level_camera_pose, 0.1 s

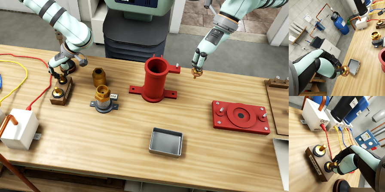R -271 730 610, 0 100 0, -98 0 -19, 11, tips 13 28 105, 18 52 106, 4 51 106. L 192 501 482, 0 100 0, 60 0 80, 5, tips 13 -30 104, 18 -48 105, 3 -47 105. Base. Camera 803, 5 81 59, 100 -7 0
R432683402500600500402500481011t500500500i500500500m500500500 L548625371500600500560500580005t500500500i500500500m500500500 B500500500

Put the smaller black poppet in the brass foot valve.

R432683402500600500402500481005t500504499i500497499m500498500 L548625371500600500560500580000t501489496i499507497m501504498
